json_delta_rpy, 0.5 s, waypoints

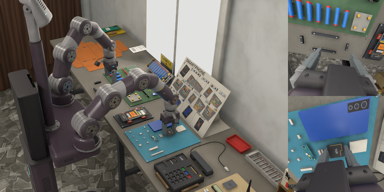R 545 -124 21, 0 0 -100, 100 2 0, 51. L 407 348 134, 0 0 -100, 0 -100 0, 94. Base. Camera -308 -1447 1354, 38 72 -58, 89 -46 0

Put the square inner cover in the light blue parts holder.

{"right": {"position": {"x": -0.9, "y": 0.3, "z": -6.1}, "rotation": {"roll": -0.1, "pitch": -0.2, "yaw": -0.4}, "grip": 0.43}, "left": {"position": {"x": -0.1, "y": 0.4, "z": -0.1}}, "base": {"forward": -0.1, "left": 0.3, "turn_left": 0.0}}
